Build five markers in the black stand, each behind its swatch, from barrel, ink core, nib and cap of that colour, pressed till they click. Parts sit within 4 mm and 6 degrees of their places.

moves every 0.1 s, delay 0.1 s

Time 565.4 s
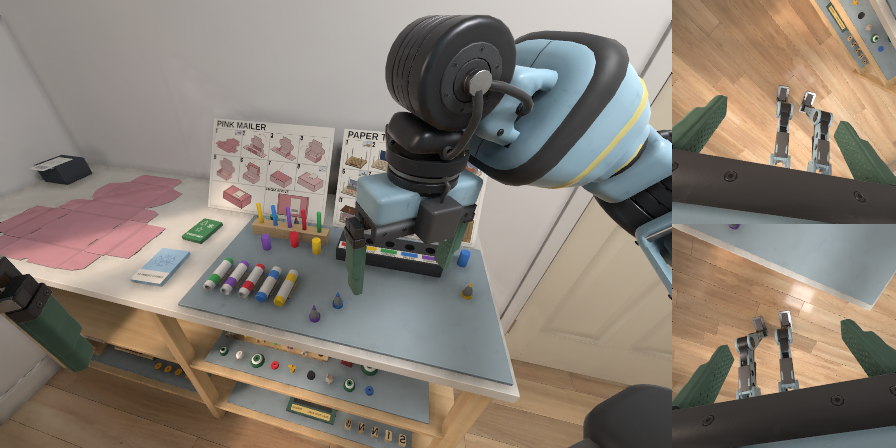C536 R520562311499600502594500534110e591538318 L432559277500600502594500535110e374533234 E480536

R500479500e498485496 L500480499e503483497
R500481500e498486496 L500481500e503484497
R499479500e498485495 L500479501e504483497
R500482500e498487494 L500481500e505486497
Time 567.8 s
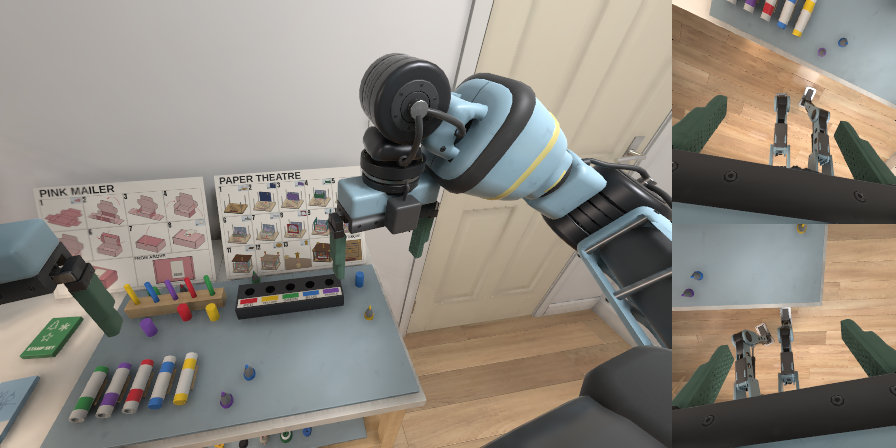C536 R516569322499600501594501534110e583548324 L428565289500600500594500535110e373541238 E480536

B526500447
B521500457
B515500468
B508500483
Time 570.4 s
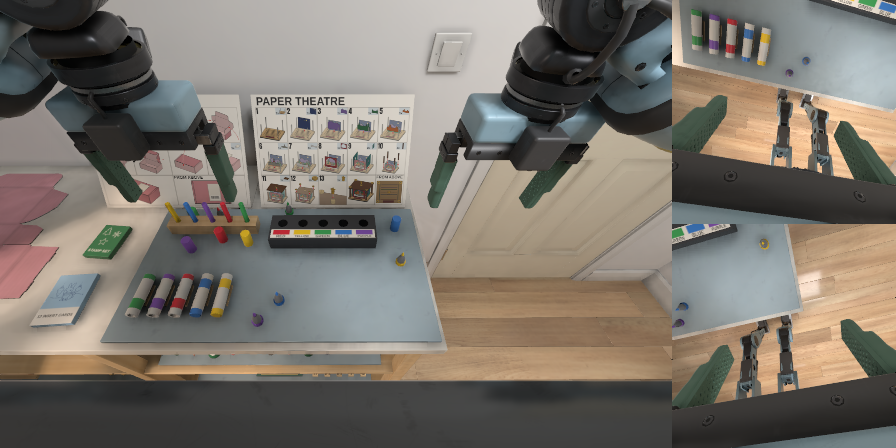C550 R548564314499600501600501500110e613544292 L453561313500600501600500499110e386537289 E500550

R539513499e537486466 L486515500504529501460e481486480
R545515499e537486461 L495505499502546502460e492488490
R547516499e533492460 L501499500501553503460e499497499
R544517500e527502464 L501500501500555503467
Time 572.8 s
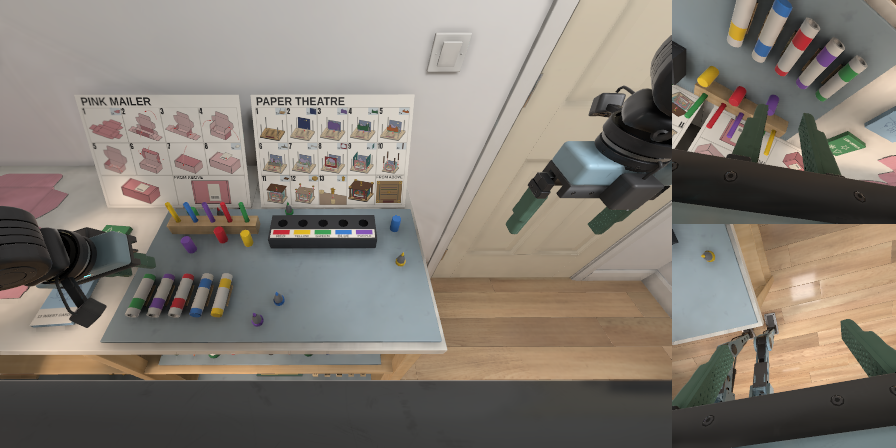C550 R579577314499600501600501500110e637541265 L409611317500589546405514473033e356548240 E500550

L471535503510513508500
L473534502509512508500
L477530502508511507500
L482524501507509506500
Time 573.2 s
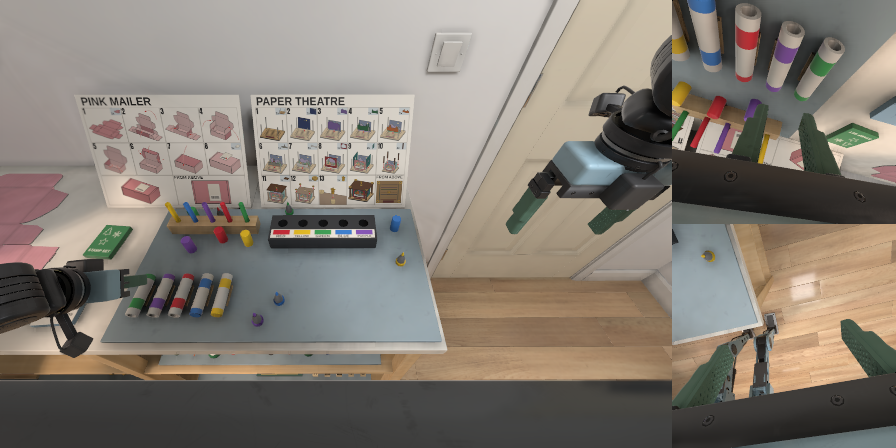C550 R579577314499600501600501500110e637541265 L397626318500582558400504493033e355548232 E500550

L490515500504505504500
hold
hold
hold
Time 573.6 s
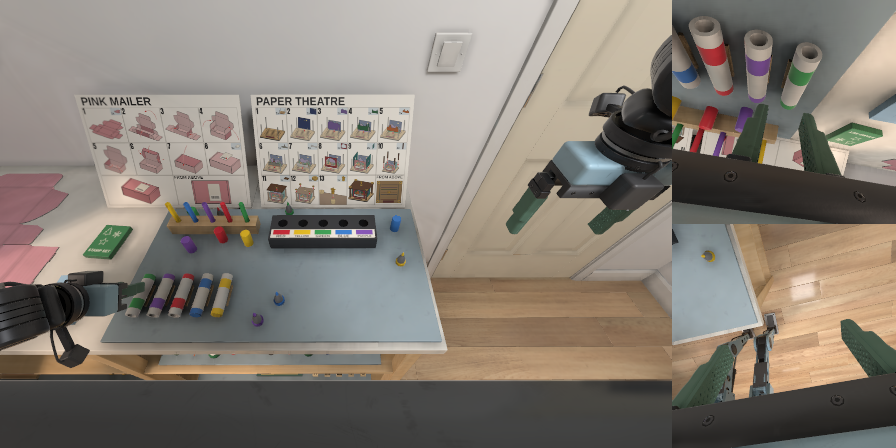C550 R579577314499600501600501500110e637541265 L393631318500579562400500500033e355548231 E500550

L496512499
L492524497
L494525497
L498519499
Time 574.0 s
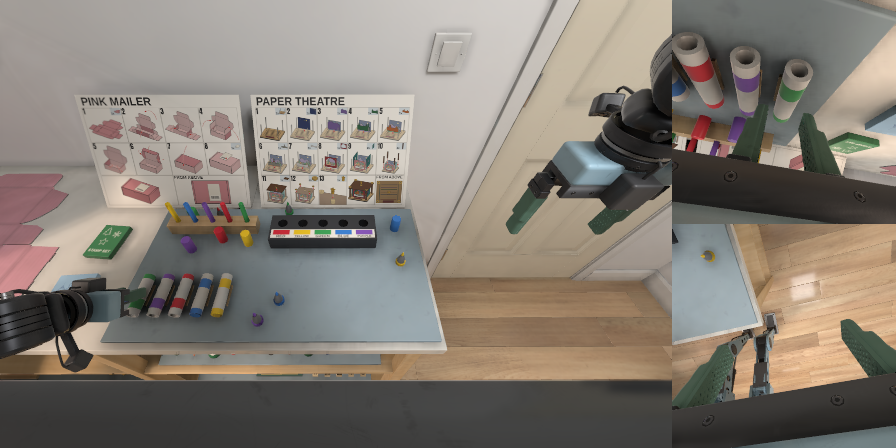C550 R579577314499600501600501500110e637540265 L391637318500579561400500500033e355550232 E500550

L500513500500499500500
R500500500 L500508500
L500504500
hold
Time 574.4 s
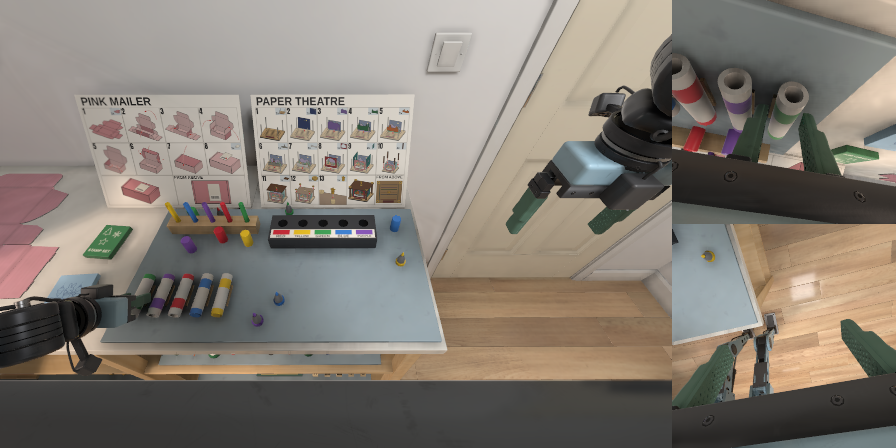C550 R579577314499600501600501500110e637541265 L391642318499579562400500499033e355552234 E500550

hold
L500499500500500500467
hold
hold
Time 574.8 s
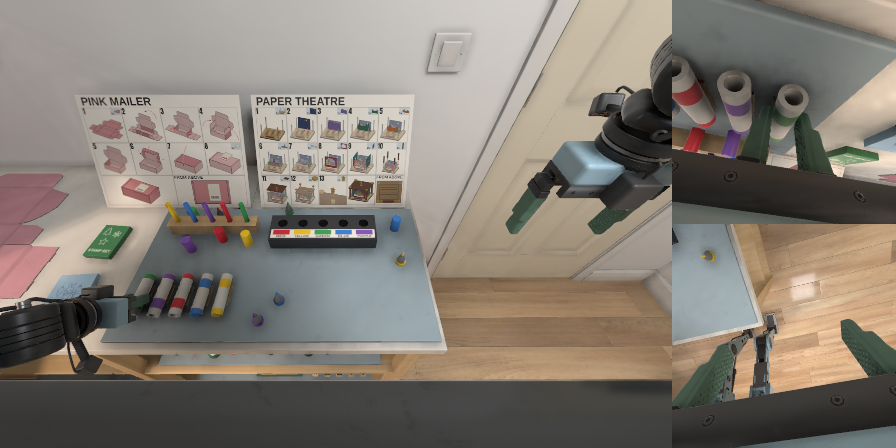C550 R579577314499600501600501500110e637541265 L391643318499579562400500499023e356553234 E500550

hold
L500498500
L500485500500500499500
L503472502500499497500
L516467508499497492500
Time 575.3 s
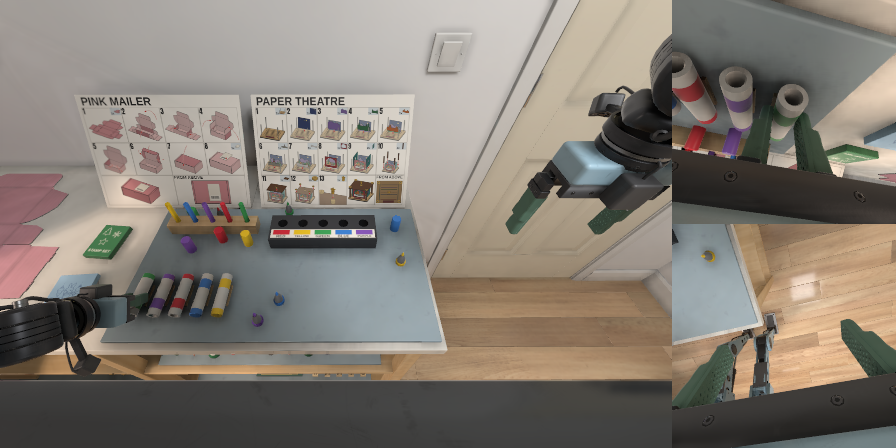C550 R579577314499600501600501500110e637540265 L391640318500579562400500499023e355551233 E500550

L531469515498496487500
L541475520498495484500
L546482522498495483500
L547487523497494483500e506510531
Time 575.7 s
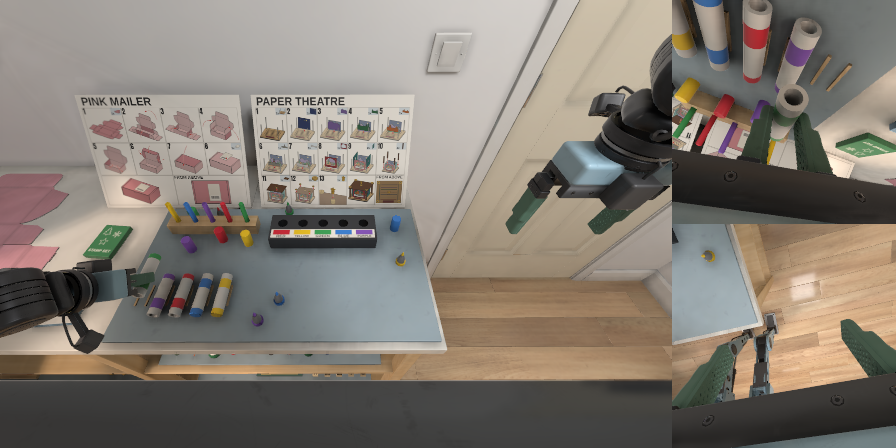C550 R579577314499600501600501500110e637541266 L403627323510579560402517493023e355550235 E500550

L547489524496494483500
L548490524496495483500
L548492522495495483500
L549492523494495484500
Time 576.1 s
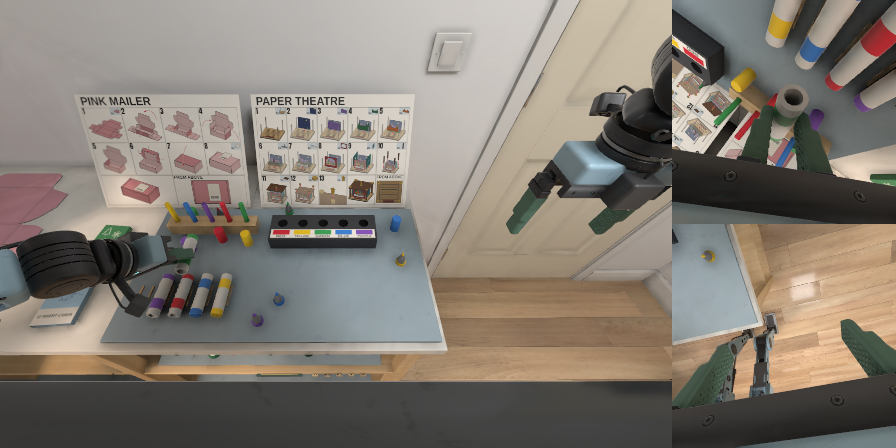C550 R579577314499600501600501500110e637540265 L423622333525578557410541484023e359555248 E500550

L549493523494495484500
L549494523494495484500
L548495523493494484500
L548495523493495484500
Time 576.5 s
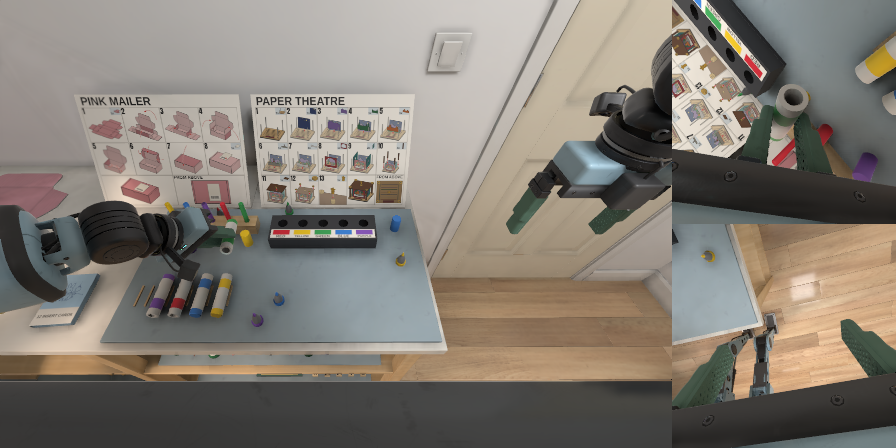C550 R579577314499600501600501500110e637540265 L444619343539575553424559473023e366561264 E500550

L548496523493495485500e527510532
L548497523492495485500
L549496524491496485500
L548499523490496485500
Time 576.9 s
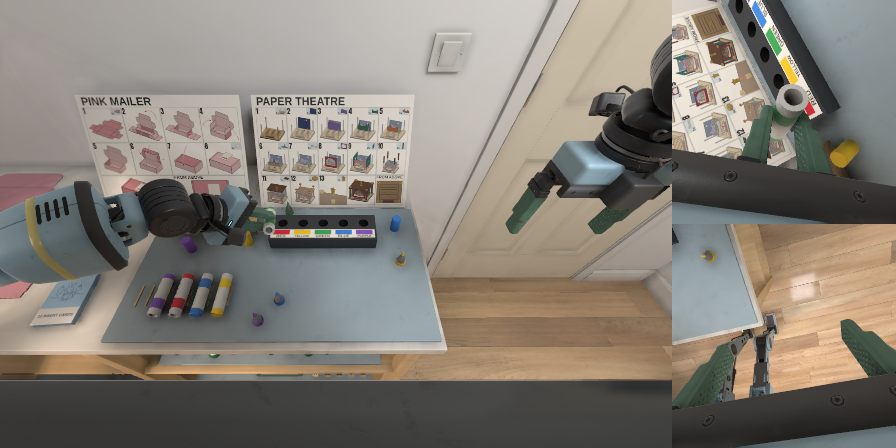C550 R579577315499600502600501500110e637540266 L465617354553570548442571460023e378566278 E500550

L548498523491496485500
L545501521491497487500
L540503519489495487500
L524503512479484484500
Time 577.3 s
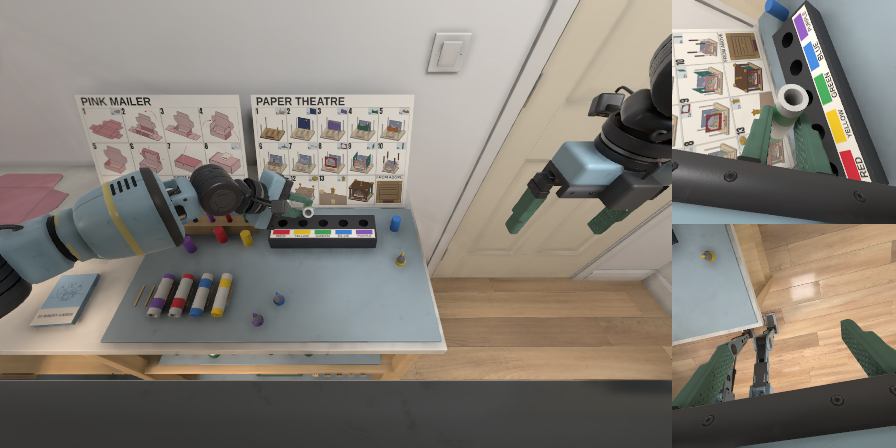C550 R579577314499600501600501500110e637541266 L486617363565564541460575447023e393572289 E500550

L508501504468472480500
L499499500464467479500e500504499
L500500499463466479500
L500500500462466479500
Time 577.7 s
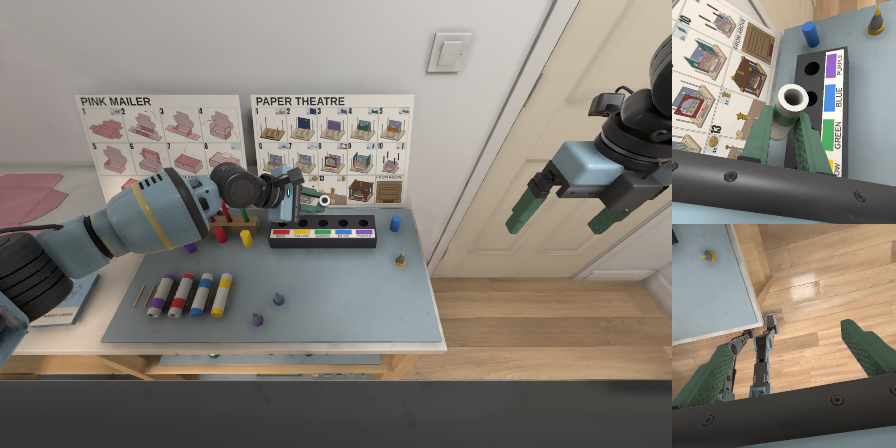C550 R579577314499600501600501500110e637541266 L492618366569561539504551414023e400576291 E500550

L500500500465469480500
L499500500478480487500
hold
L500500500498499500500
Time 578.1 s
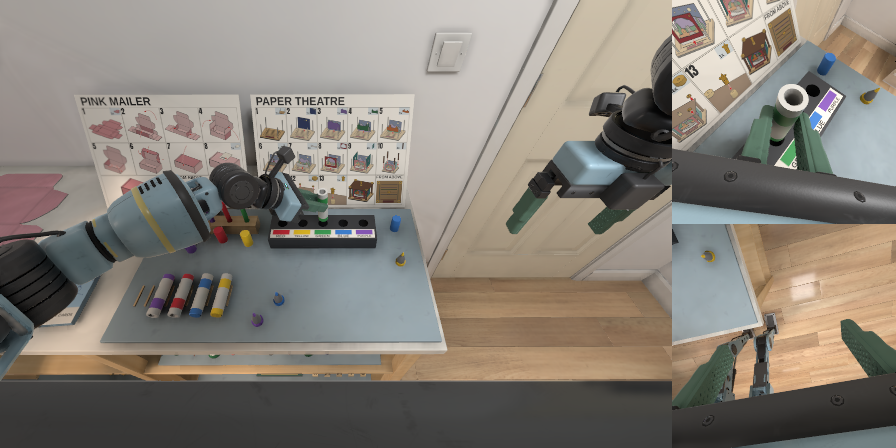C550 R579577314499600501600501500110e637540265 L492618366569561540549501413023e400579290 E500550

hold
L500500500500500500500
hold
hold
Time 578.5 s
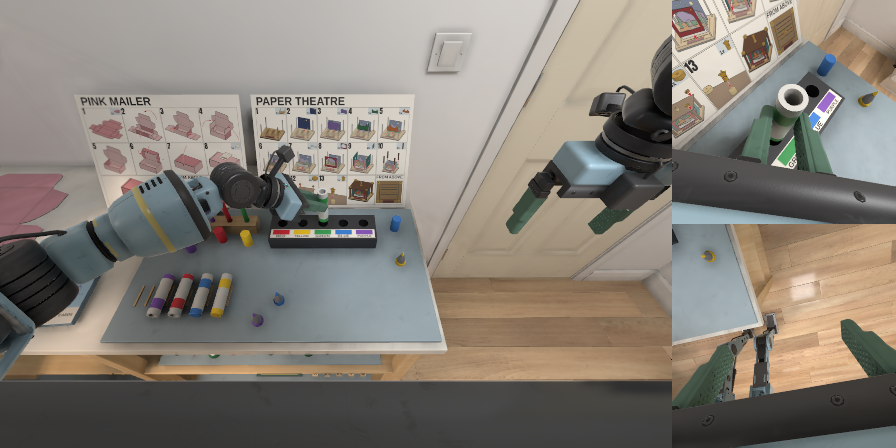C550 R579577314499600501600501500110e637540265 L492618366568562539550500413023e400578290 E500550

L499505500
L499510500
L500511500
L500509500
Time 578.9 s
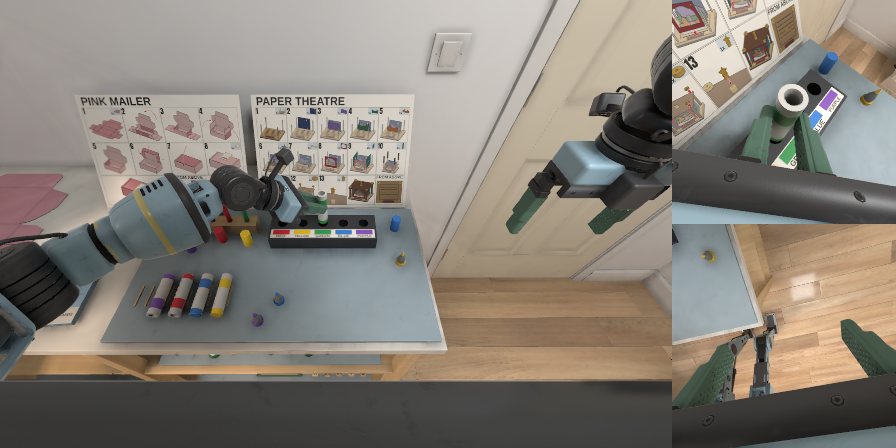C550 R579577314499600501600501500110e637540265 L491620366568562539550500413023e400579290 E500550

L500509500
L500509500
L500506500
hold
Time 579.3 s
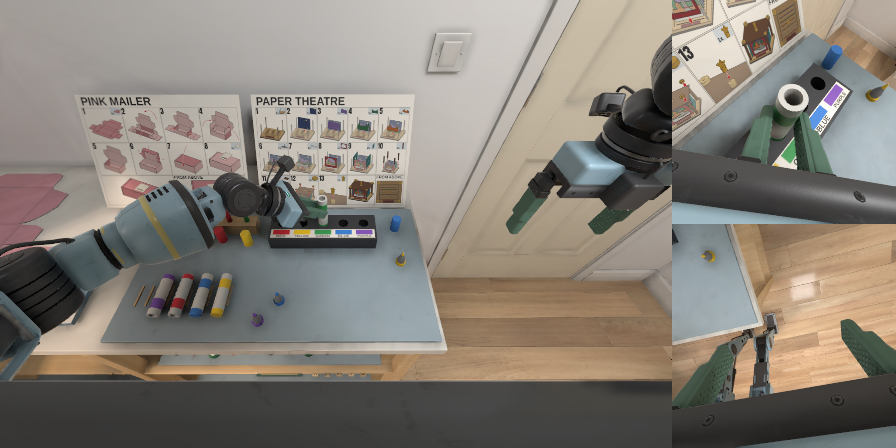C550 R579577314499600501600501500110e637540265 L491624366568561539550500413023e401581289 E500550

hold
hold
L500507500
L500513500
L500514500e503503500
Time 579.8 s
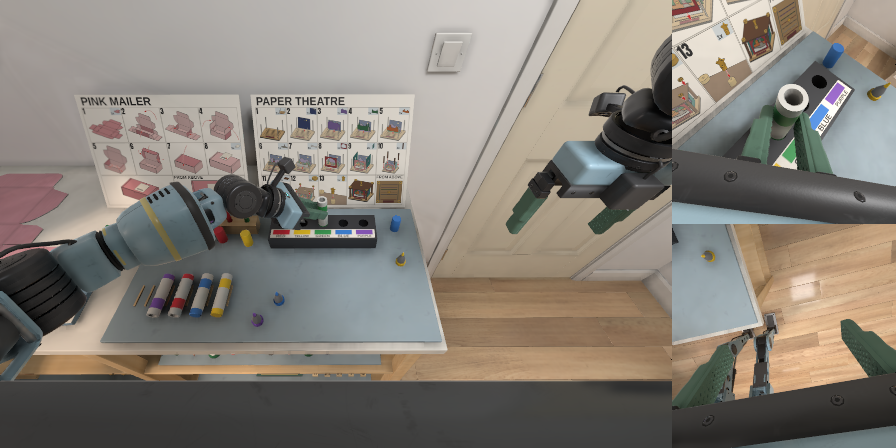C550 R579577314499600501600501500110e637540265 L491625366568562539550500413023e401582289 E500550

L500509500500500500513
L500505500
hold
hold
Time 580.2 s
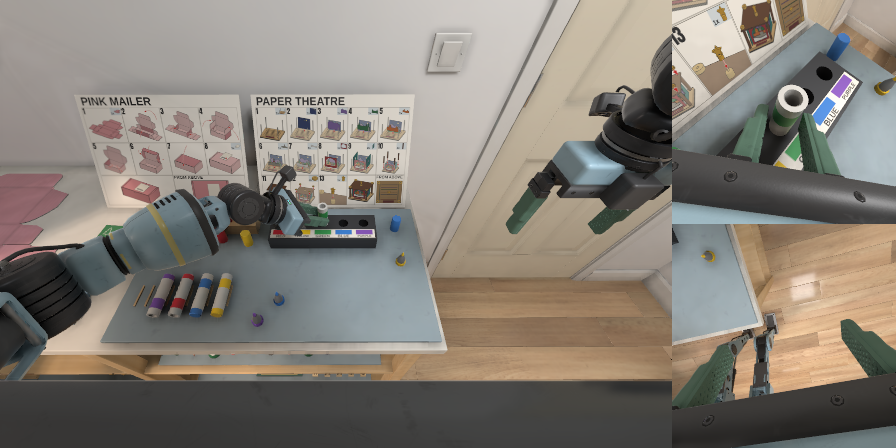C550 R579577314499600501600501500110e637540265 L492630366568562539550500413036e402583289 E500550

L498498500
L490491495
L481482490500499501492
L474472487496497504500
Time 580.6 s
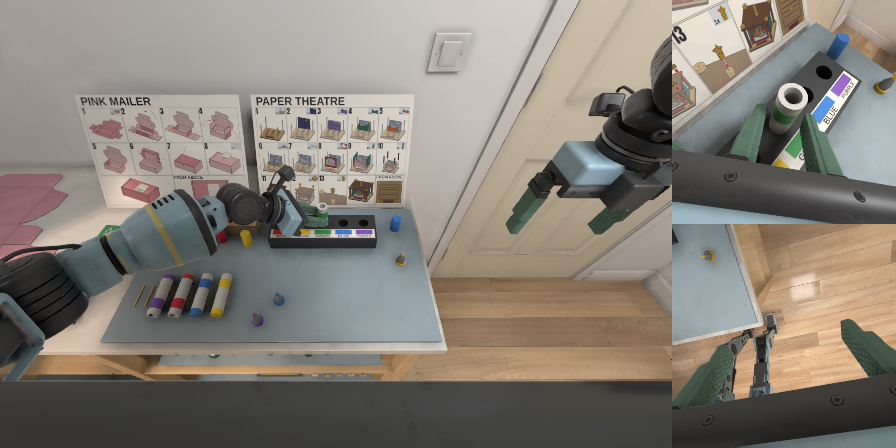C550 R579577314499600501600501500110e637540265 L490629365568562539550500413036e400583288 E500550

L472466487491494507500
L470463489489492509500
L468464491488491509500
L465465495488490510500
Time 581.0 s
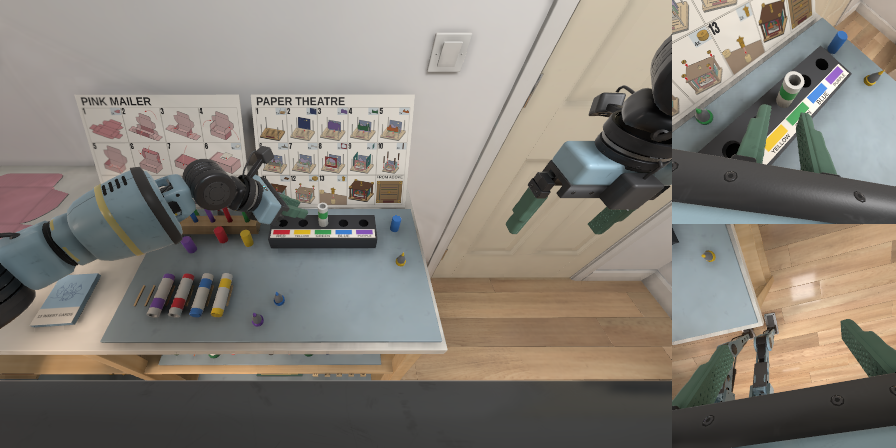C550 R579577314499600501600501500110e637540265 L478615360559571538557496418028e390573286 E500550

L462467499489490510500e488469502
L459472505490490510500e491471502
L457480511490490510500
L457493518491490510500
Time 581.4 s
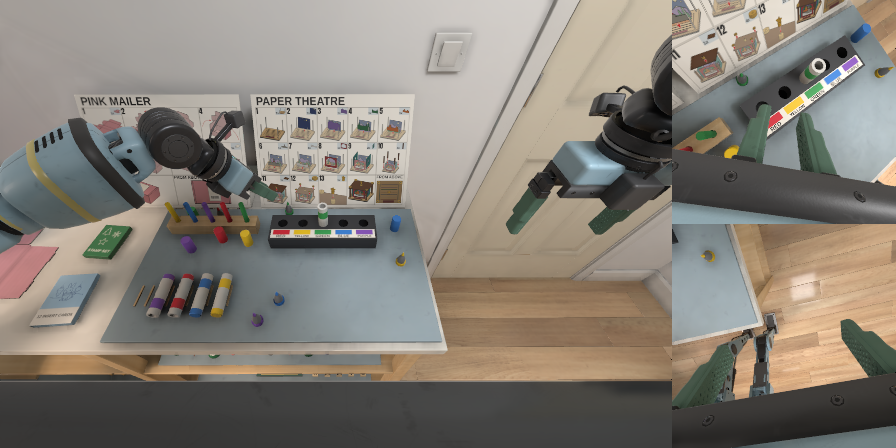C550 R579577314499600501600501500110e637540265 L462601359543584533569493428028e384560286 E500550

L460509522491490510500
L468527521492489511500
L478536516493489511500
L487538509494491509500
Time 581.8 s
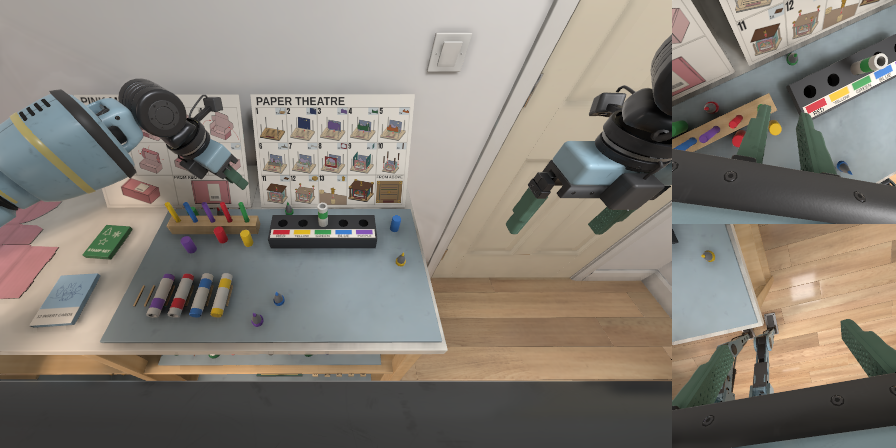C550 R579577314499600501600501500110e637540265 L445604368526593527580495441028e388557289 E500550

L493531504496493507500
L498518501498496504500
hold
L500500500
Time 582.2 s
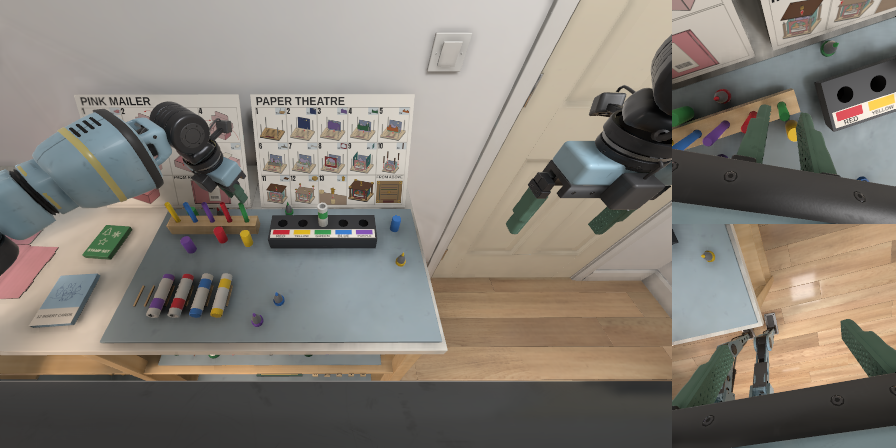C550 R579577314499600501600501500110e637540265 L442617370513597522587500450028e393561293 E500550

hold
L500501500
L501505500
L502510499e501501500
L502514499
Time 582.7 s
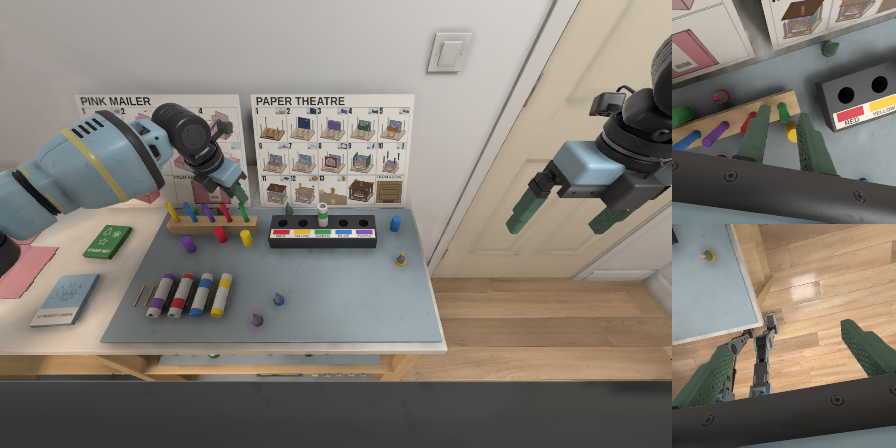C550 R579577314499600501600501500110e637540265 L442618370513597522587500450028e393561293 E500550

L500512500
L500509499
hold
hold
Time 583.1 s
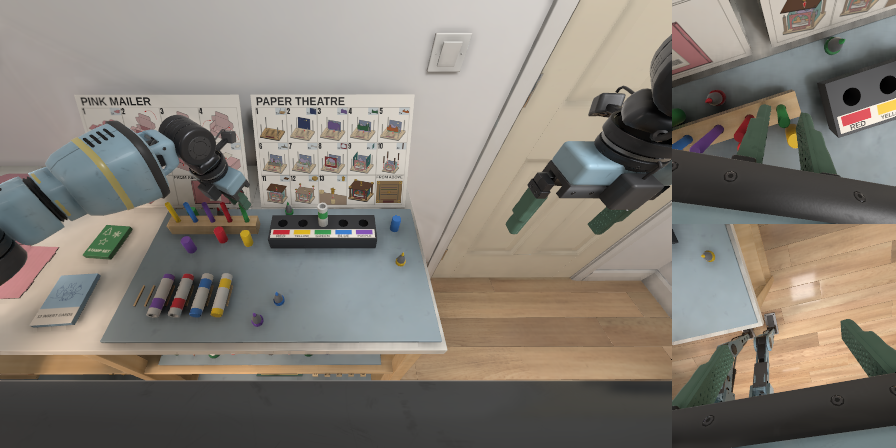C550 R579577314499600501600501500110e637541265 L442623370513597522587500450028e394563293 E500550

L500500500500500500481
hold
hold
hold
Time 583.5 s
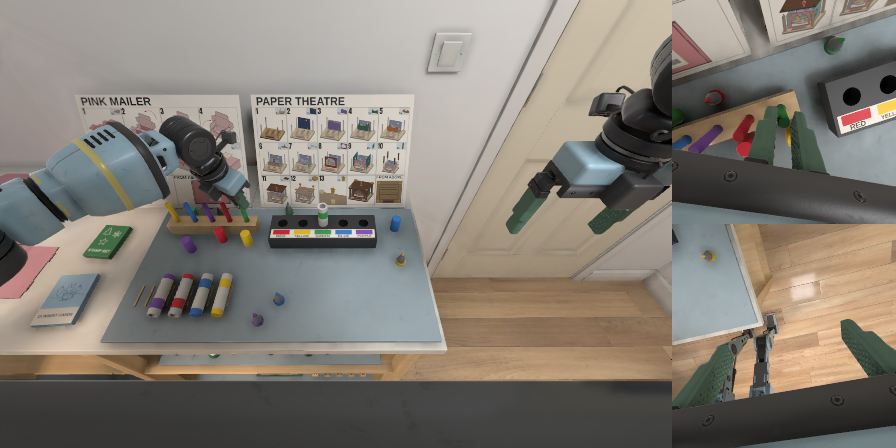C550 R579577314499600501600501500110e637540265 L442623370513597522587500450012e394563293 E500550

L500497500
L500484500
L500469501
L500458501
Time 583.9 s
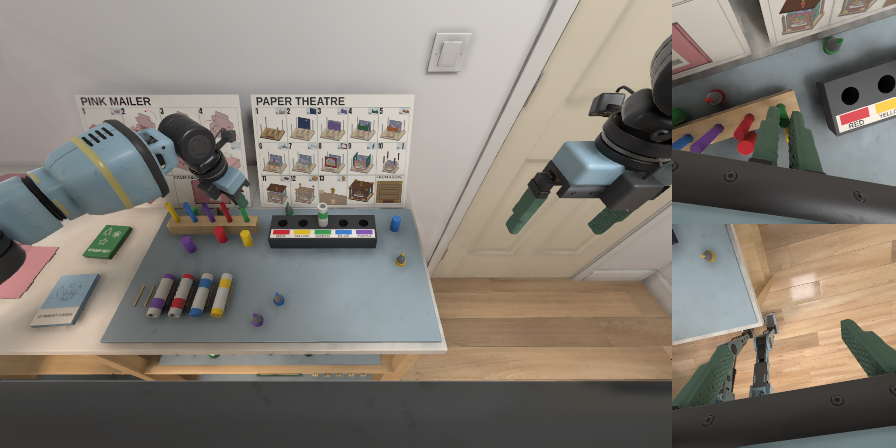C550 R579577314499600501600501500110e637540265 L442620370513597522587500450011e393562293 E500550

L501452500
L507452499e501476505
L515456499
L528463499
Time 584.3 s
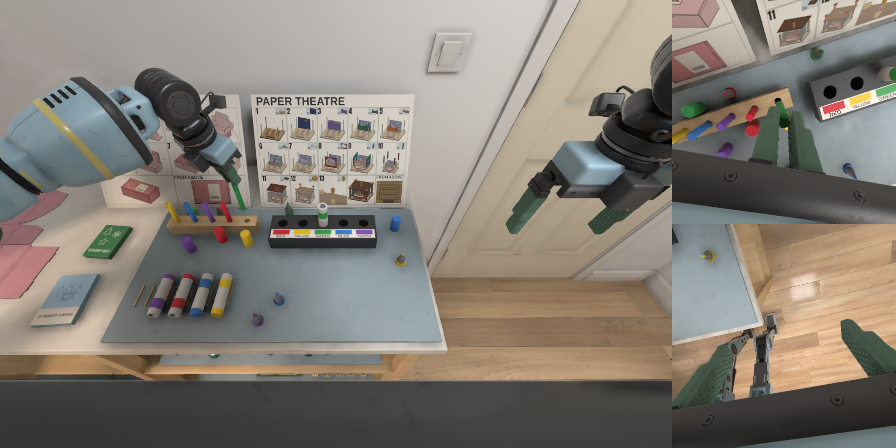C550 R579577314499600501600501500110e637540265 L443601370513596523587500450011e393553294 E500550

L538468498
L544472498
L544474497
L544475497
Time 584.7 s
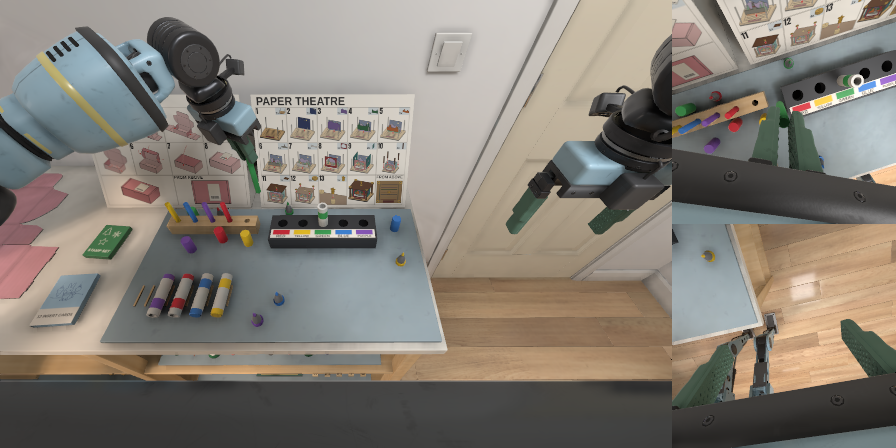C550 R579577314499600501600501500110e637540265 L458586369513597522587500450011e401547299 E500550

L545476498e533483512
L547478498e536482511
L546482497
L542496497
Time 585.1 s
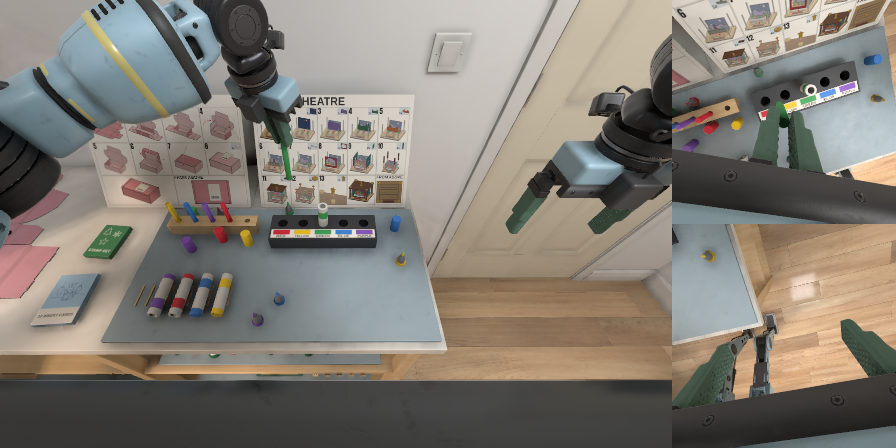C550 R579577315499600501600501500110e637540266 L477576368513597522587500450011e415540305 E500550

L535510498
L520530499
L507542499
L500542500
